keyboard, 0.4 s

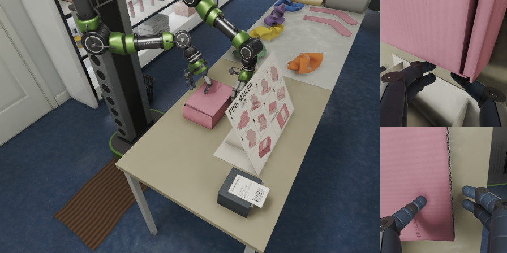R 4 738 928, 1 100 -1, -82 1 57, 54, tips 0 -35 145, 12 36 146, -12 35 146. L 178 789 897, -35 79 -51, 45 62 65, 22, tips 0 20 146, 12 -20 146, -12 -19 146. Base. Camera 1597, -4 73 68, 100 5 0

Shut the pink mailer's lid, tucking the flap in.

R> f7 w1 x1 thumb 0 -3 0
